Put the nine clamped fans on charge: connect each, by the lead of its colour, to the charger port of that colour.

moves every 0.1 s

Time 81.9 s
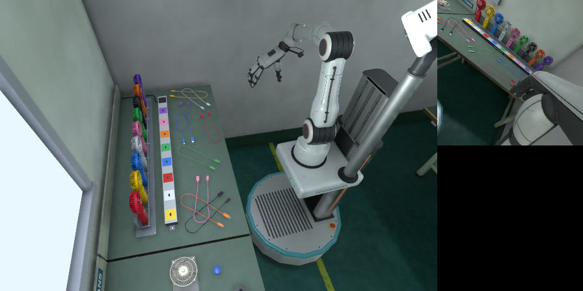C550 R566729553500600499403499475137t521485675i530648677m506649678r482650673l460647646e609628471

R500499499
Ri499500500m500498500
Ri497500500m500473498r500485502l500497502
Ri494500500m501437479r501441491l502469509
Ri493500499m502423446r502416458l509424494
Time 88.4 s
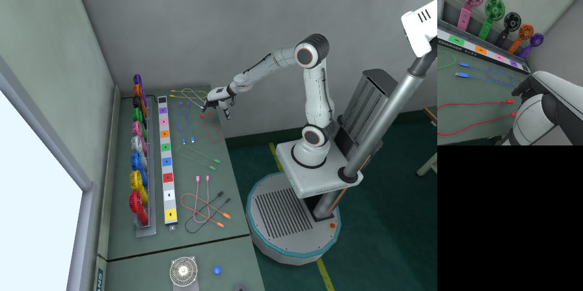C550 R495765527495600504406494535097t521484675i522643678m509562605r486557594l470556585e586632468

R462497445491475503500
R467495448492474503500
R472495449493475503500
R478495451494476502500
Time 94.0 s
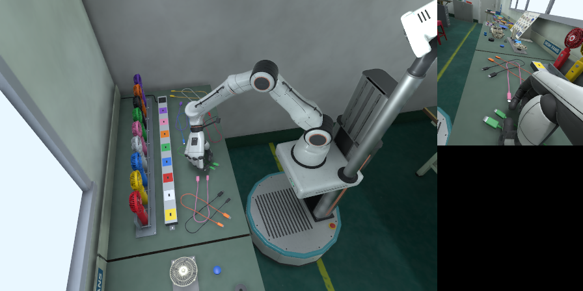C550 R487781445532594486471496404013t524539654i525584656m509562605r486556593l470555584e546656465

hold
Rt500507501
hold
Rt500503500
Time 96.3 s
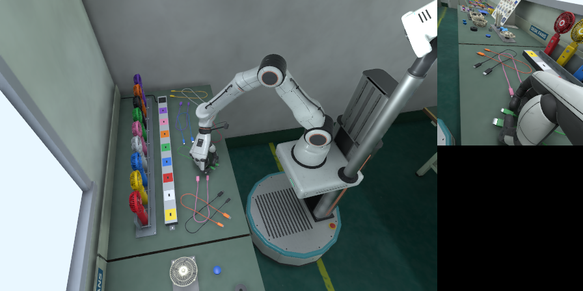C550 R492785444530594486449504414007t526547652i525589656m509562606r486557594l470555585e553649464

R503494503498500500500t499506499i501491497m500500496r500500496l500500496
R502495503t501513495i502486494m500499495r500500496l501500496
Rt500498501i500501502m500500502r500500501l501500501
Ri499506503m500500503
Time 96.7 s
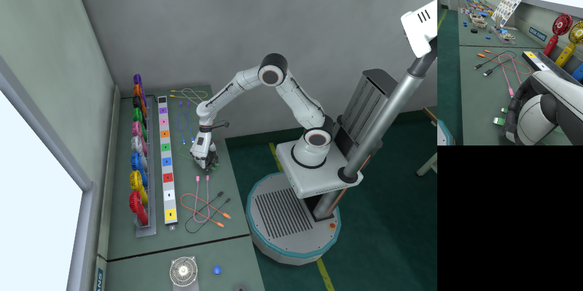C550 R492783445530594485449502414000t525556651i527578653m509561602r486557591l470556582e554649465

hold
Rm500501501l500500501
hold
Rt500506500i500497500
Rt500507500i500495500
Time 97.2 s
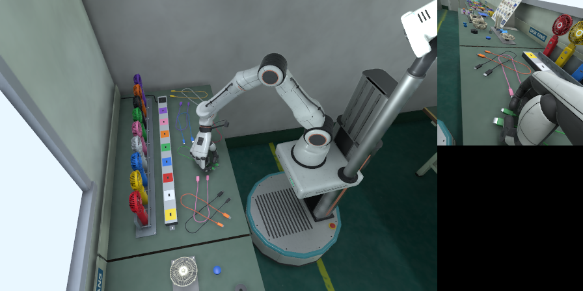C550 R492783445530594484449502414005t524548655i525586657m509562605r486557594l470555585e553649465

hold
Rt500503500i500495500
Rt500503500i501495500
Ri501495500
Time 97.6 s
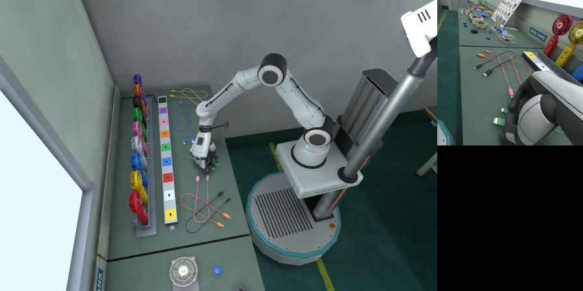C550 R492783445530594484449502414000t524554655i526580657m509562605r486557594l470555585e553649465

Rt500504500i501495500
Rt500504500i500495500
Rt500500499i500499499
Rt500502499i500497499m500500497r500500498l501500498
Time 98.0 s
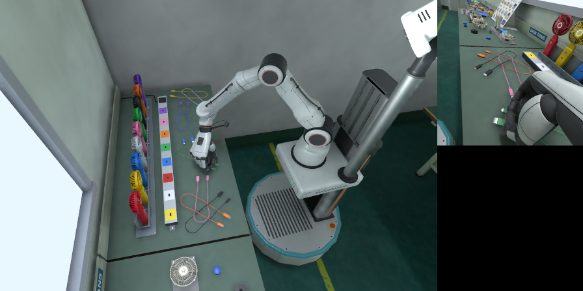C550 R492783445530594484449502414000t524557655i526576657m509562605r486557594l470555585e553649465

Rm500500496r500500496l501501497
Ri500497499m500500495r500500496l501500496
Rm500500496r500501497l500501497
R501499500r500501497
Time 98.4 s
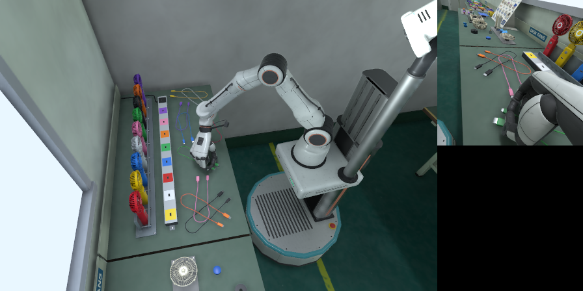C550 R492783445530594484449502414000t524557655i526575657m509562600r486557589l470556580e553649465

R501495500l500501499
R501491500
R501487500m500500499l501500499
R501486500
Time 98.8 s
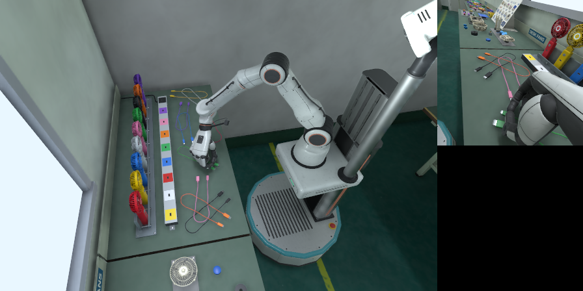C550 R492779445530594484449502414000t524557655i526575657m509562599r486558588l470557579e555647464

R501490500
Ri500499499
hold
hold
R502501500498500502500t500500499i500500499l500500501
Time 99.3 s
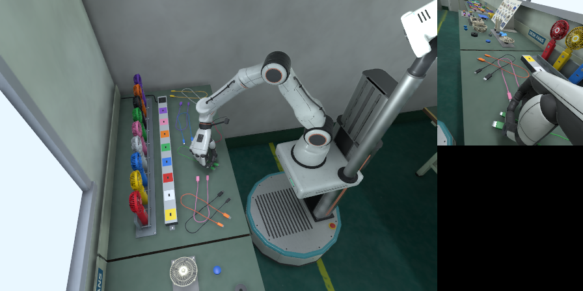C550 R492778445530594484449502414000t524557655i526575657m509562598r486558587l470557579e556646464

R504503500495500504500t500496500i499505500m500500503r500500503l500499502
R506504501492500506500t500491500i499510500l501498504
R506504501491500508500t500490500i498511500m499500503r500501504l501498504
R505504500493500507500i499507500m499500503r500500503l500500503
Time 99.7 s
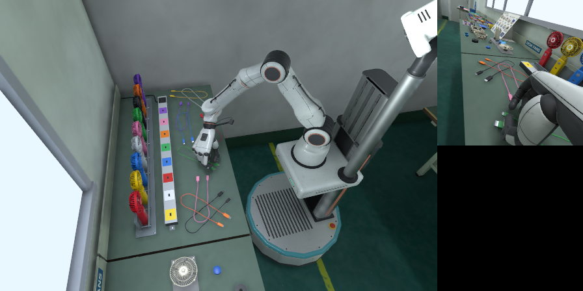C550 R493780445520594474450487415005t524548655i525585656m509562602r486558591l470555583e556647467

R504503500495500504500m500500503r500500503
R503501500497500502500i500501500m500500503r500499502
Rm500500502
R501499500
hold
R501500500
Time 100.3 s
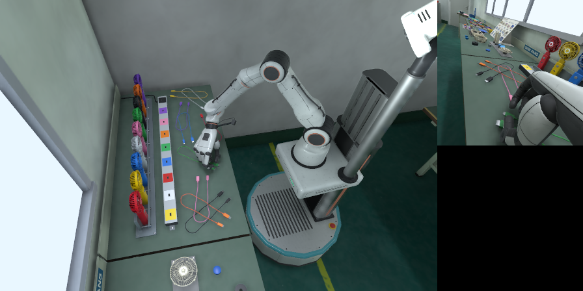C550 R494780445518594470450483415008t524546654i525588657m509562605r486557594l469556584e556648469

R500505500
R500509500500500499500
R500509500t500501500
R501506501
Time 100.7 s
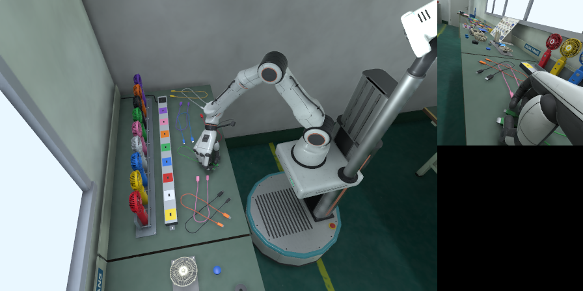C550 R494783445519594470450483415007t525547654i525588657m509562605r486557594l469556584e554650470

R504504504
R506503507t499498502
R507502509t499496503
R508502509t499494504
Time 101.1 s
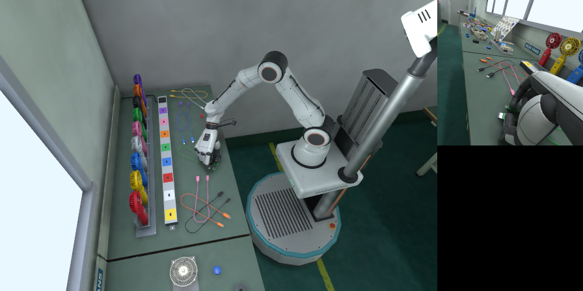C550 R495784448519594471450483415003t525550653i525588657m509562605r486557594l469556584e555650471

R508501509499500500500
R507500509t499494503
R505496505t499498501
R502491502t500501499
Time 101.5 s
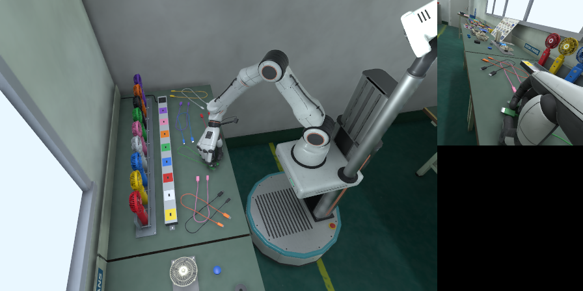C550 R498784451519593469450482415009t524545656i525588657m509562605r486557594l469556584e556650473

R501484500
R501481500
R501486500
hold
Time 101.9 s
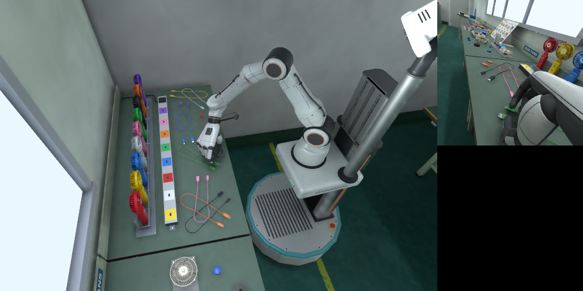C550 R498777451518594470450483415008t524546655i525588657m509562605r486557594l469556584e559647472

hold
hold
R495501497502499499500
R489502494504498498500
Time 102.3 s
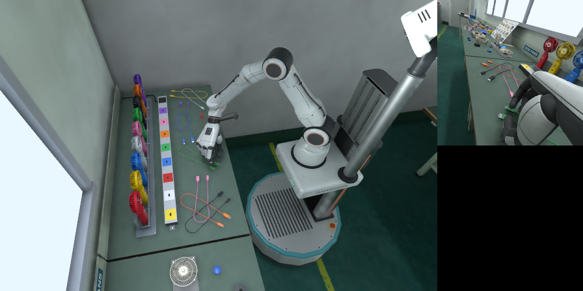C550 R497777451519594471450484415008t524546655i525588657m509562605r486557594l469556584e558647471

R485502492506496496500
R485502492508494494500
R485502492508494495500
R487502492507495496500
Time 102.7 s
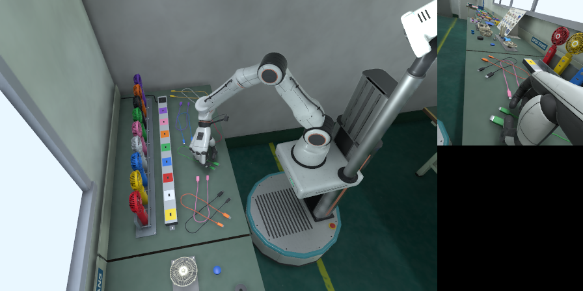C550 R491779448529594483456497410008t524546655i525588657m509562605r486557594l469556584e553650467

R488501493505496497500
R490500495503498498500
R495500497
hold
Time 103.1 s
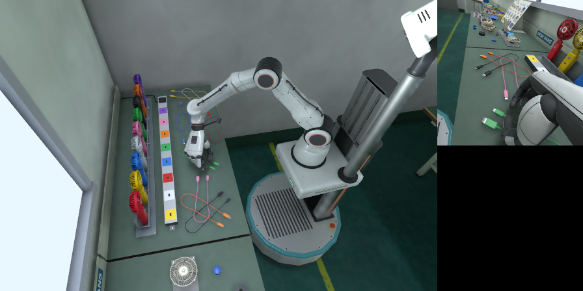C550 R486779446533594489460503408008t524546655i525588657m509562605r486557594l469556584e549653464

hold
hold
R508504495500498501500
R514509491499496501500
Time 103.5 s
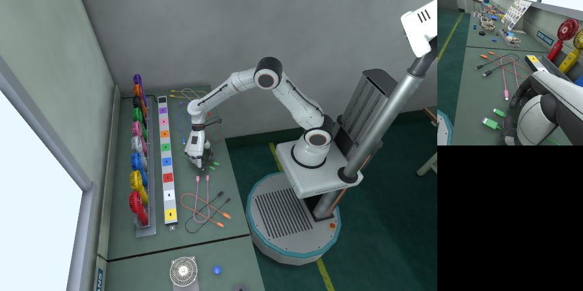C550 R488780445532594489461503408008t524546655i525588657m509562605r486557594l469556584e550652464

R511511493
R505511498
R501508500
R501505499t500503500i500498500
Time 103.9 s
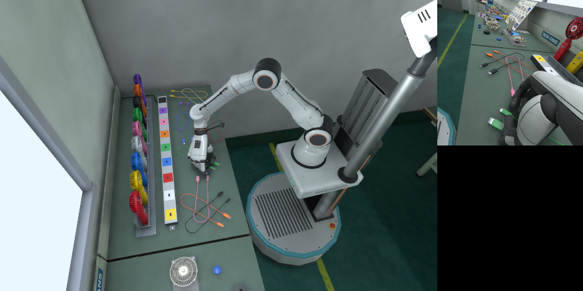C550 R490785444532594489463502407007t524547654i525588657m509562605r486557594l469556584e548653464

R500503497t500501500i500498499
R500501495t501508497i501491496m500500497r500500497l501500498
R499500493t502515493i503484492m500500495r500500496l501501496
R498499493499500501500i503487493r500500496
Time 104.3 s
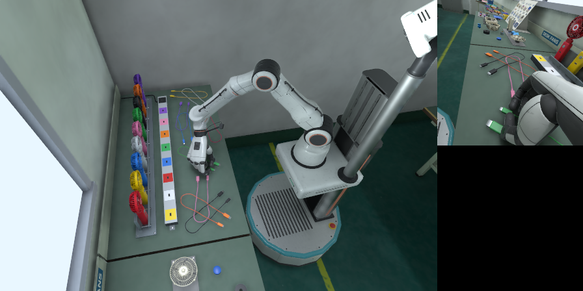C550 R490786442533594489463502407000t525552653i526582654m509562603r486557592l470556583e548654463

R499499495496500502500t501511495i502490495m500500495r500500496l501501496
R500500497494500503500t501507498i501493498m500500496r500500496l501501497
R501500500495500502500t501505498i500495499m500500496r500500496l501501497
R501501500t500503499i500497499m500500496r500501496l500501497
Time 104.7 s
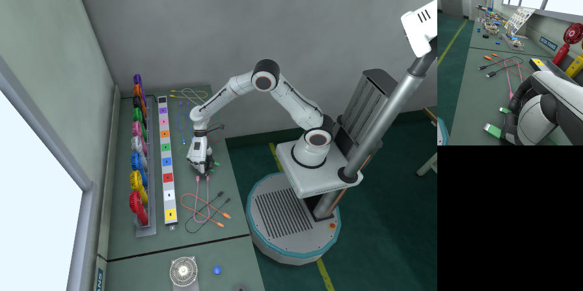C550 R489786440530594483463495407000t525553653i526581655m509562597r486557586l470557578e547655464

Rt500501499i500498499m500500496r500501496l500501497
Rt500500499i500499500m500500496r499501496l500501497
Rt500499500i500501500m500501497r499501497l500501498
Rt500499501i500501501m500501500r499502499l500499500
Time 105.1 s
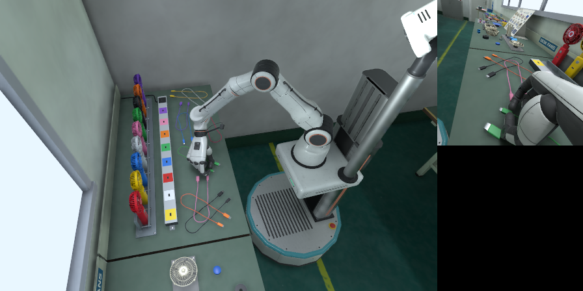C550 R489786440530594483463495407000t525552653i526581655m509562592r486558582l470559574e547655464

Rt500500501i500500501m500500503r500501502l500499502
Rm500499505r500500504l501498504
Rt500500501m500499505r500499505l501499504
R501499500m500500505r500499504l501499504
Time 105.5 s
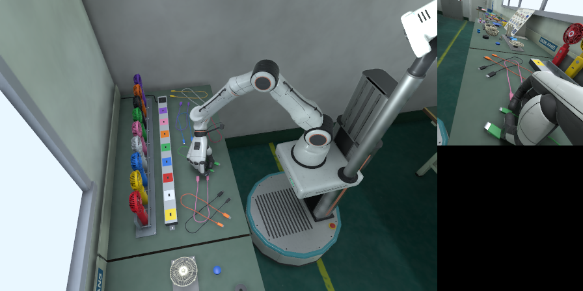C550 R489786440530594483463495407000t525552654i526582656m509562596r486559586l470557578e547655464

Rm500500504r500499503
R501499500t500501500i500499500m500500502r500500501
Ri500498500m500500499r500500499l500500499
hold
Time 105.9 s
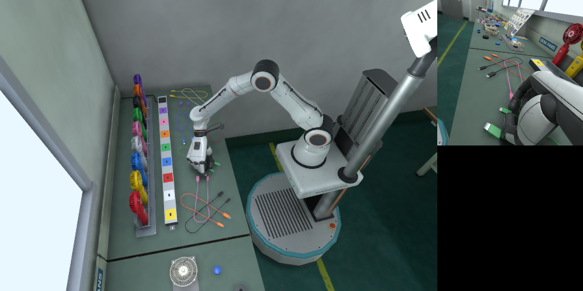C550 R489786440530594483463495407000t525552654i526582656m509562599r486558588l470556580e547655464

Ri500498499
Rt500502499m500500499r500501499
Rl501501499
hold
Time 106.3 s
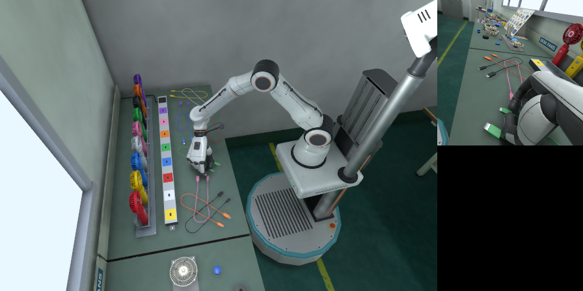C550 R489786440530594483463495407000t525552654i526581656m509562597r486559586l469557579e547655464

R501498500
R501496500
R501494500
R501492500
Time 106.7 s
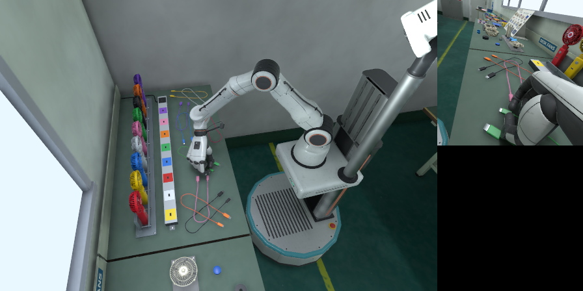C550 R489785440530594483463495407000t525553654i526581656m509562597r486559586l470557578e548655464

R501489500
R501488500
R501492500
hold
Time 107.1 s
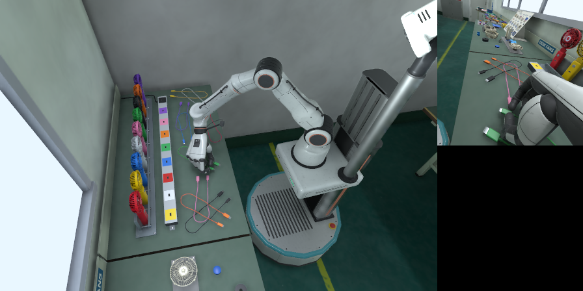C550 R489781440530594483463495407000t525553654i526581656m509562597r486559586l470557578e549652464

R501499499
hold
R501499500
hold
R499494500
R496485499500500501500
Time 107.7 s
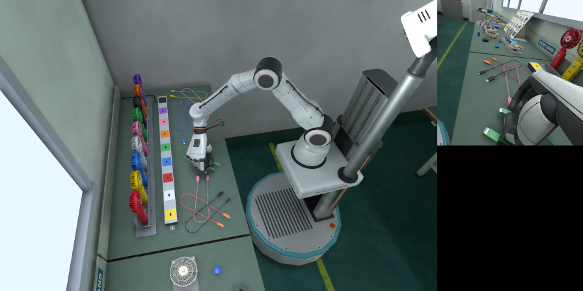C550 R489780440530594483463495407000t525553654i526581656m509562597r486559586l470557578e550652464

R490478498501498504500
R484478497501494509500
R480482496501491512500
R479486495502490513500
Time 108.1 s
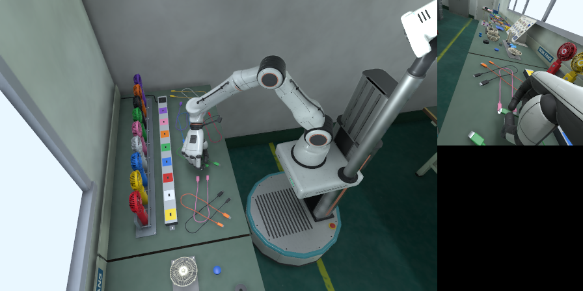C550 R481771439520597486471492405000t525553654i526581656m509562597r486559586l470557578e552649461

R478489495502490514500
R478492496501490514500
R477493496501491514500
R477496495501491514500
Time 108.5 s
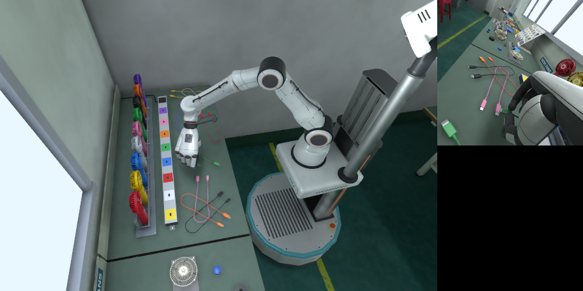C550 R470768437501599490488490401000t525553654i526581656m509562597r486559586l470557578e552649459

R476497495502490514500
R477499496502490514500
R477500496501491514500
R477503496501491515500
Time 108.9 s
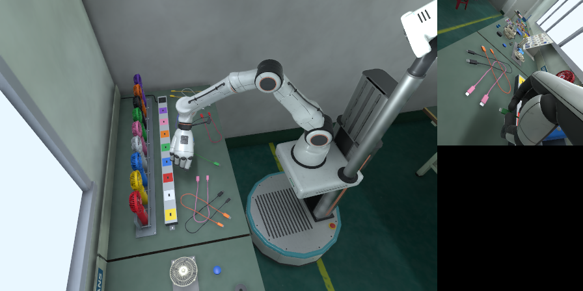C550 R458768435481598491505491401000t525553654i526581656m509562597r486559586l470557578e549652458

R478507496501491514500
R480511496501492511500
R484514497501495508500
R490516499
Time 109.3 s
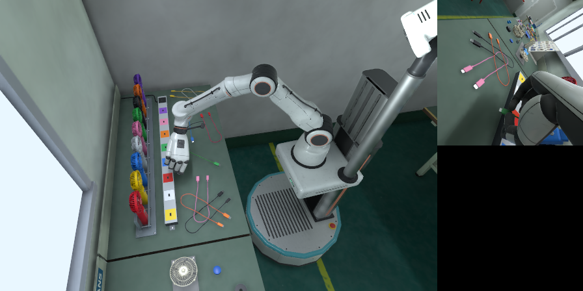C550 R448772433466594489518495402000t525553654i526581656m509562597r486559586l470557578e544656458

R496512500
R499506500500500501500
hold
hold
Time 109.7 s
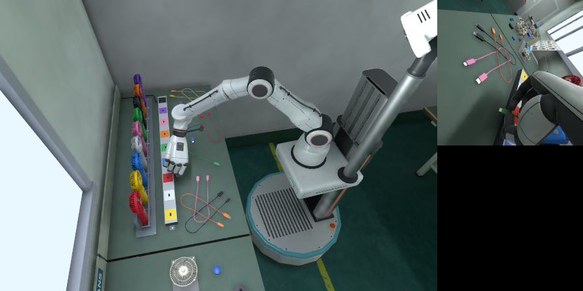C550 R446776433465593489519495402000t525553654i526581656m509562597r486559586l470557578e543659458

hold
R498503501
R495507503
R496508502
